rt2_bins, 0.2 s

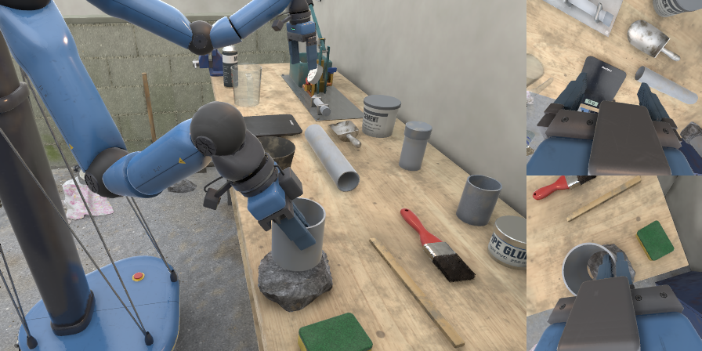R 525 -555 132, 56 -10 -82, -18 -98 -1, 11. L 717 170 223, 15 -1 -99, 27 -96 5, 94. Camera 377 -1004 521, 15 85 -51, 98 -17 1

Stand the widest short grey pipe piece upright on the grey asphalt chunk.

0 127 127 120 128 128 128 255 128 128 128 128 128 128 0
